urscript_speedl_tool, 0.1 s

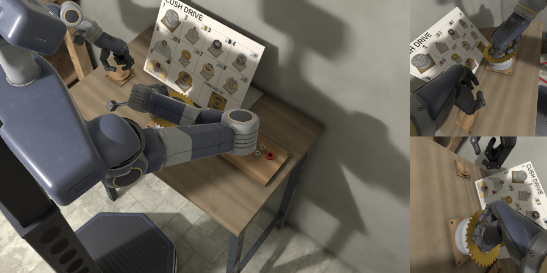R -163 1127 863, 20 98 3, -11 0 99, 6, tips 18 32 106, 18 63 108, 7 43 74, -10 40 66, -21 39 59. L -290 1076 987, 3 97 -26, -99 0 -10, 6, tips 18 -31 106, 18 -62 108, 6 -43 74, -10 -40 66, -21 -39 60. Base. Camera 1226, 0 83 56, 100 0 0

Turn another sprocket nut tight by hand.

speedl(in_tool([0.012, -0.027, 0.000, 0.00, 0.00, 0.00]), a=5) # right
rq_move(239) # right
set_thumb([0.000, 0.000, 0.000]) # right
set_index([0.000, 0.000, 0.000]) # right
set_middle([0.000, 0.000, 0.000]) # right
set_ring([0.000, 0.000, 0.000]) # right
set_little([0.000, 0.000, 0.000]) # right
speedl(in_tool([0.000, 0.000, 0.000, 0.00, 0.00, 0.00]), a=5) # left
rq_move(238) # left
set_thumb([0.000, 0.000, 0.000]) # left
set_index([0.000, 0.000, 0.000]) # left
set_middle([0.000, 0.000, 0.000]) # left
set_ring([0.000, 0.000, 0.000]) # left
set_little([0.000, 0.000, 0.000]) # left
set_base([0.000, 0.000, 0.00])
